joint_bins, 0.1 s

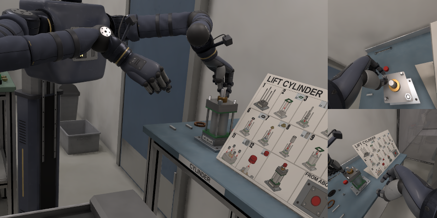R joints 76 55 -74 132 47 -59 109, 494 -64 205, 12 70 -71, 99 -17 0, 11, tips 15 28 124, 15 65 125, 6 43 74, -10 40 66, -21 39 59. L joints 102 31 -101 98 68 -106 142, 582 191 168, 20 -6 -98, -25 -97 0, 1, tips 15 -35 125, 16 -59 126, 7 -43 74, -10 -40 65, -22 -40 59. Torso joints 677. Base. Camera 1055 -956 427, -51 82 -26, 84 54 9

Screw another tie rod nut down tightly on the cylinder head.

128 128 128 128 128 128 128 31 128 128 128 128 128 128 128 128 128 128 128 128 128 128 128 128 128 128 128 128 128 128 0 128 127 128 128 129 128 128 128 128 128 128 128 129 128 127 128 128 128 128
